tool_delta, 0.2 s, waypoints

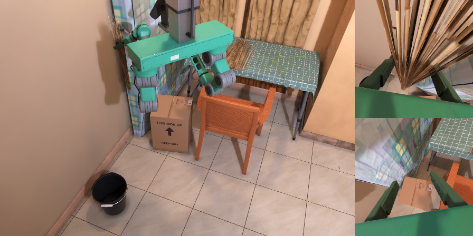R 22 1176 1989, -18 71 68, 97 0 26, 79. L -407 950 1726, -78 56 28, 34 0 94, 80. Base. Camera 2217, -1 69 73, 100 1 0

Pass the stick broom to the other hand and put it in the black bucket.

R500501500500500500500 L500500499500500500491 B488550528
